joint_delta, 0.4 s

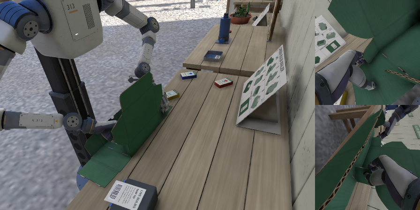R joints -25 47 -33 116 -16 -13 -20, 350 -187 51, 74 -12 -66, 18 98 2, 0, tips 20 49 119, 21 60 125, 4 56 124, -12 53 122, -28 55 109. L joints 30 50 -91 112 -19 -43 94, 370 116 24, 8 -21 -97, -95 29 -14, 80, tips 15 1 124, 20 -95 125, 4 -94 125, -12 -95 122, -28 -95 107. Torso joints 829. Base. Camera 793 -682 688, -38 72 -58, 91 41 -7

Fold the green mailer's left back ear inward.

R507504493494508497505500t500523486i499477490m501491496r501496498l500500500 L606502403456568685367501t500500500i500500500m500500500r500500500l500499500 T499 B500500500
